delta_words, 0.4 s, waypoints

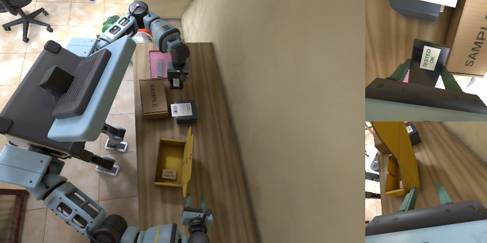R 162 862 -7, 8 68 73, 99 -1 -10, 46. L 75 899 618, 1 100 0, -100 1 -5, 75. Base. Camera 1022, 11 92 37, 99 -12 0

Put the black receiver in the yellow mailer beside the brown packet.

R right 0 L left 5 down 3 near 152 cw 3 close 5 B500500500
